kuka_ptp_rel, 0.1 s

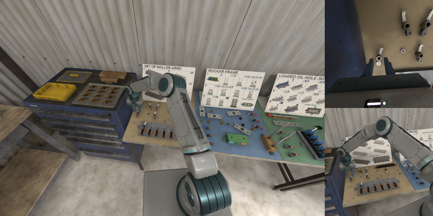R joints -9 63 35 71 -37 57 61, 626 293 47, 0 0 -100, -21 -98 0, 30. Torso joints 549. Base. Head -4 48. Camera 2 145 756, 67 -5 -74, -7 -100 0

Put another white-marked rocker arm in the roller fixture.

PTP_REL {A1 -0.15, A2 0.41, A3 -0.24, A4 -0.05, A5 -0.11, A6 -0.43, A7 0.08}
